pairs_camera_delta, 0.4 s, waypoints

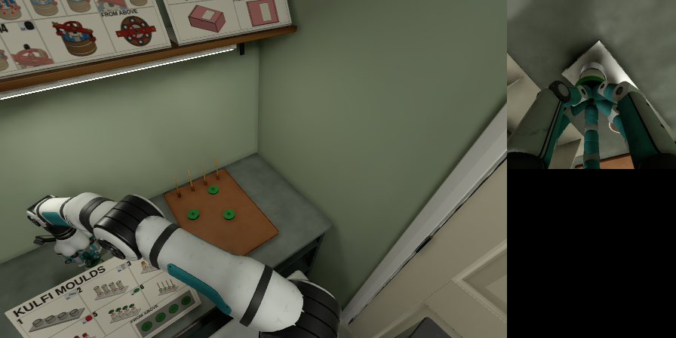R -574 307 847, 1 75 66, 75 -44 49, 12, tips 0 -13 146, 13 -4 146, 8 12 146, -9 12 146, -14 -5 146. Base. Camera 912, 0 -73 -69

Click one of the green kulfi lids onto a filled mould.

position x=+0 y=+0 z=+0 grip=+6 thumb thumb_x=+0 thumb_y=-4 thumb_z=+0 index index_x=+3 index_y=-1 index_z=+0 middle middle_x=+2 middle_y=+4 middle_z=-1 ring ring_x=-3 ring_y=+3 ring_z=+0 little little_x=-4 little_y=-1 little_z=+0 | base forward=+0 left=+0 turn_left=+0.0
